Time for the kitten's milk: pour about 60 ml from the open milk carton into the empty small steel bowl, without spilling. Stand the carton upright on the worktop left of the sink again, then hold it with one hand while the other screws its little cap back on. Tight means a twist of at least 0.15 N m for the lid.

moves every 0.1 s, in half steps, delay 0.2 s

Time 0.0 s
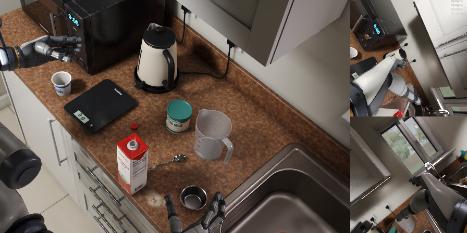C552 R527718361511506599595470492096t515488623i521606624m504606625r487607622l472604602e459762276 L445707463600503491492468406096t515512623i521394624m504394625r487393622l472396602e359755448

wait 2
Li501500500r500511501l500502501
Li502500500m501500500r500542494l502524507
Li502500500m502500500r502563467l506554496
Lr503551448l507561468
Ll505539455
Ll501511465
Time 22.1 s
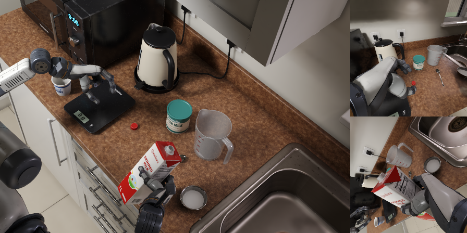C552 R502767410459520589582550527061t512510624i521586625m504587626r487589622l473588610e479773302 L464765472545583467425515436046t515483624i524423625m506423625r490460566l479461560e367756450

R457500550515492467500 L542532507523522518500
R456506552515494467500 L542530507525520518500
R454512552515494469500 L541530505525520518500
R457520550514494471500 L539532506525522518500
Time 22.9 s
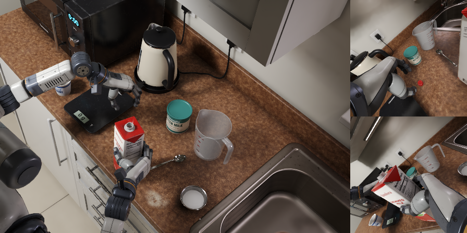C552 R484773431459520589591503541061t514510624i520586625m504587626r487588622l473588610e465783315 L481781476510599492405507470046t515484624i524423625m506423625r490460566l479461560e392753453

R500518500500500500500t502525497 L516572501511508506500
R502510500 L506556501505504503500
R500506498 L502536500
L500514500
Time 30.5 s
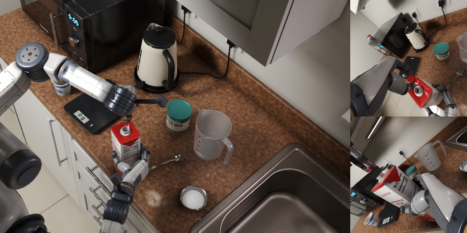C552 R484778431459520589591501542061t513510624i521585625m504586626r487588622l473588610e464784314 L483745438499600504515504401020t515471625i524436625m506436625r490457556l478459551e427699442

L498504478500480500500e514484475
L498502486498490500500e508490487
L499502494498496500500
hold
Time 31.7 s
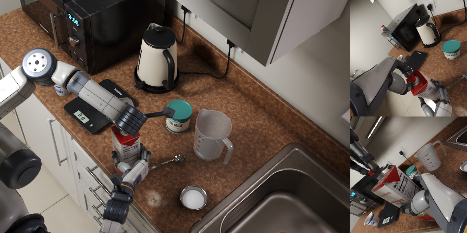C552 R484779431459520589591501542061t513510624i521585625m504586626r487588622l473588610e464784314 L483748432495599515530515406020t515471625i524436625m506436625r490457556l478459551e433694432

L500506498506500501500
Rt499526496m501491499 L500506498
L500506500
L500506502
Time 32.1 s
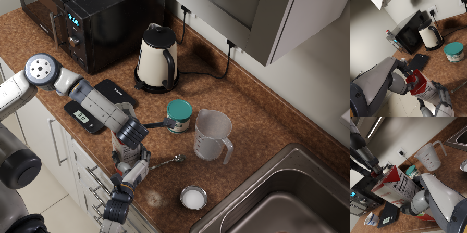C552 R484779431459520589591501542061t513510624i521585625m504586626r487588622l473588610e464784314 L483749431494598520530521407020t515471625i524436625m506436625r490457556l478459551e435694429

L499504504
L499502504
L499500504
L499500504498500500500
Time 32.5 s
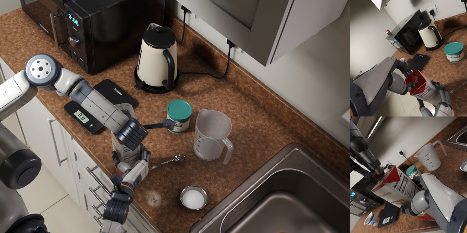C552 R484779431459520589591501542061t513510624i521585625m505586626r487588622l473588610e464784314 L482750432494598520530521407020t515471625i524436625m506436625r490457556l478459551e435694430

L499502504494500499500
L499502504489500498500
L499502504485500496500
L500504502483500495500e485494517
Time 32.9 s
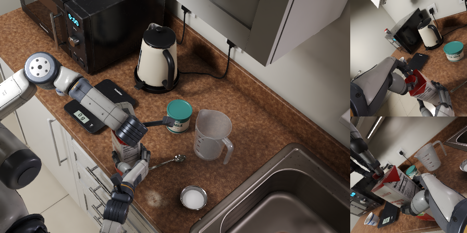C552 R484778431459520589591501542061t513510624i521585625m505586626r487588622l473588610e464784314 L482751433495599516530517406020t515471625i524436625m506436625r490457556l478459551e434694432

L500506502485500494500
L498504502487500496500e486492510
hold
L500502500498500498500
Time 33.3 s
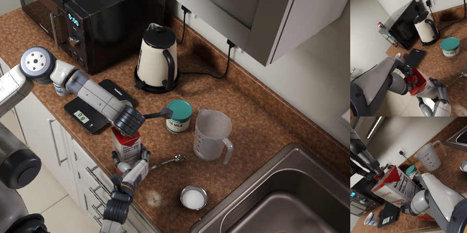C552 R484779431459520589591501542061t513510624i521585625m505586626r487588622l473588610e464784314 L482751433499600504530505405020t515471624i524436625m506436625r490457556l478459551e430693435

hold
hold
L500502500500514500500i499507498m499505498e492486501
L498502500500530502500t502487496e482474503
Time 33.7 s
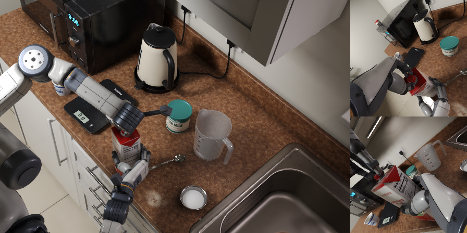C552 R484779431459520589591501542061t513510624i521585625m505586626r487588622l473588610e464784314 L482751433499600503530503405020t515471624i524436625m506436625r490457556l478459551e430693435

L498502500500544502500
L498502502500558500500
L498502502500570500500
L498502502500580500500
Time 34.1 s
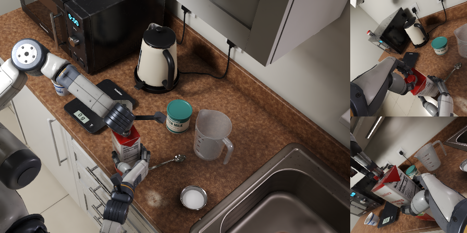C552 R484779431459520589591501542061t513510624i521585625m505586626r487588622l473588610e464784314 L482751433500600504498504400020t516471624i524435625m505437624r490457556l478459551e424688439

L500502502500584500500t499488497i499508498
L500500502500584500500
L500500502500584500500
L498502502500584500500e428524540
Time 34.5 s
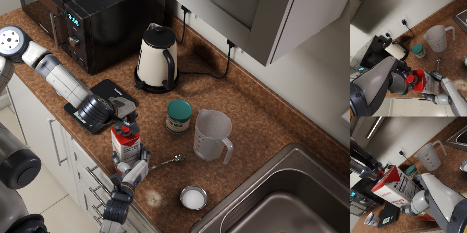C552 R484779431459520589591501542061t513510624i521585625m505586626r487588622l473588610e464784314 L482752433502600503440503420020t516471624i524436625m505436624r490457556l478459551e410690449

L498502502500584500500
L500500502500582500500
L501500504502580498500
L501500504502576498500e472528515
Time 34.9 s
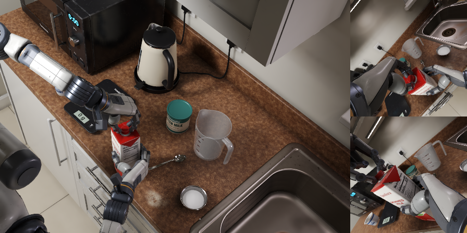C552 R484779431459520589591501542061t513510624i521585625m505586626r487588622l473588610e464784314 L482752433503600500404503471020t515471624i524436625m505436624r490457556l478459551e396697457

L500500502500574500500
L502500502500574500500e504552513
L502500502502576500500
L500502502502582500500
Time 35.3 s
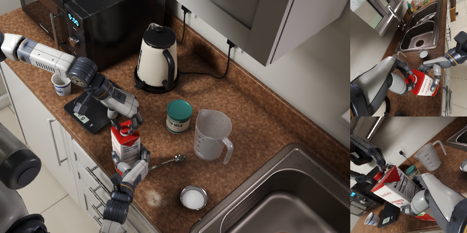C552 R484779431459520589591501542061t513510624i521585625m505586626r487588622l473588610e464784314 L482752433503600498404503527020t515471624i524436625m505436624r490457556l478459551e393705460

L500500500502580500500
L502500500500572498500
Rt500525496m499491499r501497500 L502500500500562498500
L500500500502546500500
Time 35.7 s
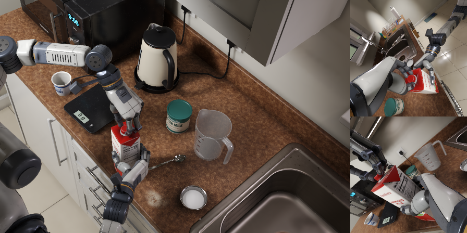C552 R484779431459520589591501542061t513510624i521585625m505586626r487588622l473588610e464784314 L482752433502600497434504575020t515471624i524436625m505436624r490457556l478459551e402713459

R498504500 L500500500502528500500
L500500500500512500500
L500500500500504500500
hold
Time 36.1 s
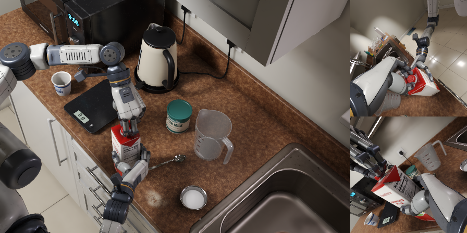C552 R484779431459520589591501542061t513510624i521585625m504586626r488588622l473588610e464784314 L482752433502600496454504588020t515471624i524436625m505436624r490457556l478459551e408715457

hold
Lt499493499i499504499m501502500
Lt500499500i500501500m500501500
L500498502t500502500i500498500m500498500
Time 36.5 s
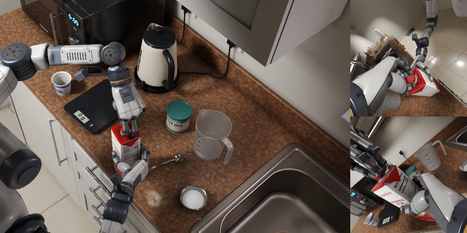C552 R484779431459520589591501542061t513510624i521585625m504586626r488588622l473588610e464784314 L482752433502600496454504589020t515471624i524436625m505436625r490457556l478459551e409715457

Lt500504500i500496500m499496500
Lt500509500i500490500m500490500r500501502l500501501
Lt500510499i500490499m500490500r500500504l500501503
Lt500507500i499493500r500501504
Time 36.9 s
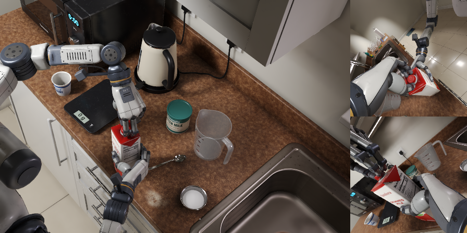C552 R484779431459520589591501542061t513510624i521585625m504586626r488588622l473588610e464784314 L482752433502600496454504589030t515476625i525431626m505431625r490457556l478459551e409715457

Lm501497500r500502506l501501505
hold
Lt500499500r500501505l500500503
Lr500500502l500500502
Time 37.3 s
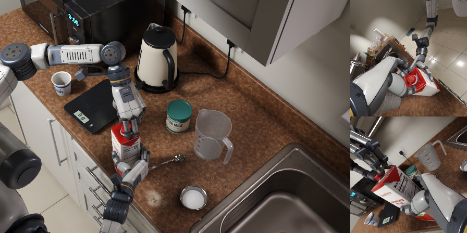C552 R484779431459520589591501542061t513510624i521585625m504586626r488588622l473588610e464784314 L482752433502600497454504589044t515483625i524424626m506424625r490460563l479461556e409715457

Lr500500502l500500502
L500500500500492500500
L500500500500478500500
L498500500500462500500
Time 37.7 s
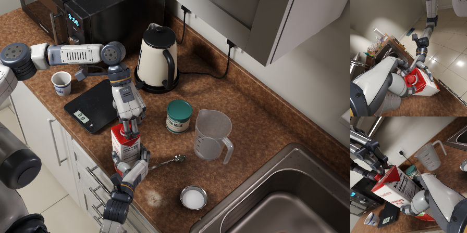C552 R484779431459520589591501542061t513510624i521585625m504586626r488588622l473588610e464784314 L482752433502600497452504588043t515482625i524424626m506424625r490460566l478460559e408715458

L498500500500444500500
L498500500500430500500e445478513
L498500500500424500500e450460506
L500500498498424500500
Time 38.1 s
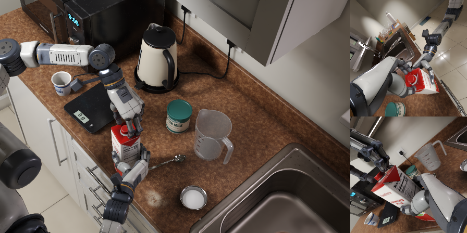C552 R484779431459520589591501542061t513510624i521585625m504586626r488588622l473588610e464784314 L482752433503600498421503562043t515482625i524424626m506424625r490460566l478460559e398712460

L500502498498424500500
L500502498498426498500e489456492
L500500498498424498500e506462489
L500500498498420500500e527488492
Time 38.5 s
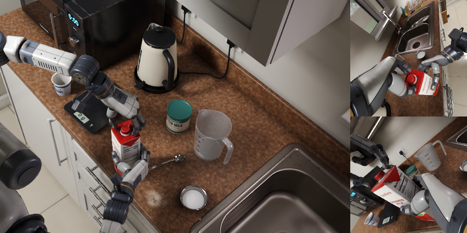C552 R484779431459520589591501542061t513510624i521585625m504586626r488588622l473588610e464784314 L482752433504600500401504510043t515482625i524424626m506424625r490460566l478460559e393703460

L502500500500414500500
L504502501500408500500
L504500499498404500500
L502500500498410500500
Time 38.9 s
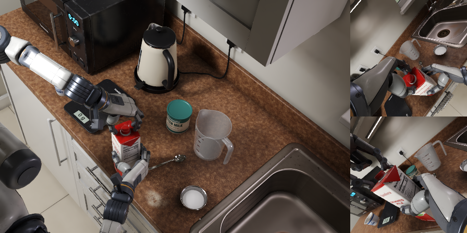C552 R484779431459520589591501542061t513510624i521585625m504586626r488588622l473588610e464784314 L482752433503600502414503448043t515482625i524424626m506424625r490460566l478460559e402699456

L500502500500424500500e566478459
L500502500500440500500
L502500500500458500500
L500502500500476500500
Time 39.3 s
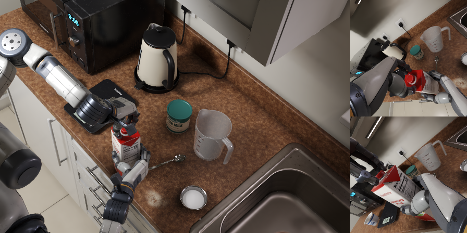C552 R484779431459520589591501542061t513510624i521585625m504586626r488588622l473588610e464784314 L482752433502600503457504410043t515482625i524424626m506424625r490460566l478460559e416694448

L500502500
hold
hold
Lt500495500i500506500m500504501
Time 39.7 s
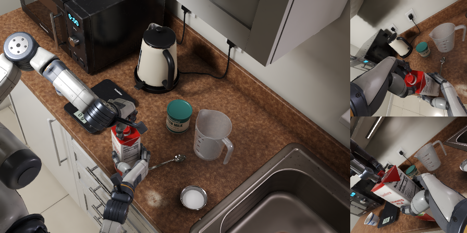C552 R484779431459520589591501542061t513510624i521585625m504586626r488588622l473588610e464784314 L482752433501600504467504406043t515482625i524424626m506424625r490460566l478460559e418694447

hold
Lt500495500i500506500m500505500
Lt500495500i500506500m500506500
Lt500496500i500506500m500506500
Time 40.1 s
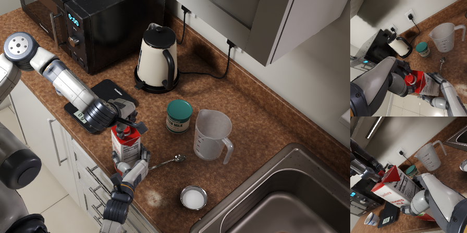C552 R484779431459520589591501542061t513510624i521585625m504586626r488588622l473588610e464784314 L482753433501600504467504406034t515478625i524430626m506428626r490460566l478460559e418694447

Lt500495500i500506500m500505500
Lt500495500i500506500m500506500
Lt500495500i500504500m500506500
Lt500499499m500501499
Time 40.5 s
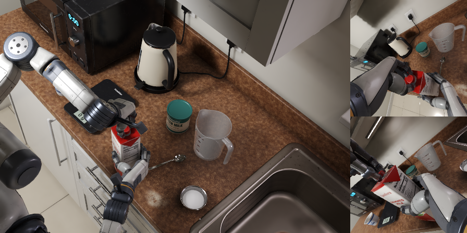C552 R484779431459520589591501542061t513510624i521585625m504586626r488588622l473588610e464784314 L482753433501600504466504406022t515473625i524436626m506435626r490460566l478460559e418694447

Lt500492498i499505498m500502498r500500499
Lt501485496i499507497m500505497r500500497l501500498
Lt502481495i499509497m500508497
Lr500500497l501500497
